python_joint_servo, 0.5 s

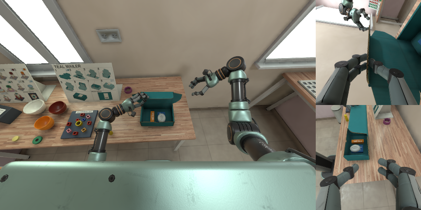R joints 32 21 83 65 -110 16, 553 -220 239, 1 67 -74, 100 -1 0, 44, tips 0 -31 145, 12 30 147, -12 30 147. L joints -8 6 107 87 -56 -73, 502 71 226, 55 -83 -5, -10 -1 -100, 0, tips 0 7 144, 12 -8 147, -12 -6 146. Torso joints 740. Base. Head 0 57. Camera 121 -1 738, 54 0 -84, 0 -100 0
right.servo_j([0.561, 0.365, 1.452, 1.136, -1.924, 0.283])
right.gripper.move(0.044)
right.move_thumb(0.000, -0.031, 0.145)
right.move_index(0.012, 0.030, 0.147)
right.move_middle(-0.012, 0.030, 0.147)
left.servo_j([-0.138, 0.113, 1.863, 1.519, -0.972, -1.268])
left.gripper.move(0.000)
left.move_thumb(0.000, 0.007, 0.144)
left.move_index(0.012, -0.008, 0.147)
left.move_middle(-0.012, -0.006, 0.146)
torso.move(0.740)
base.move(0.000, 0.000, 0.000)
head.move(0.000, 1.001)

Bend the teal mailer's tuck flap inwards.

right.servo_j([0.562, 0.364, 1.451, 1.136, -1.924, 0.282])
right.move_thumb(0.000, -0.031, 0.146)
right.move_index(0.012, 0.030, 0.146)
right.move_middle(-0.012, 0.029, 0.146)
left.servo_j([-0.051, 0.072, 1.447, 2.028, -1.118, -2.308])
left.move_thumb(0.000, -0.006, 0.138)
left.move_index(0.012, 0.010, 0.139)
left.move_middle(-0.012, 0.005, 0.141)
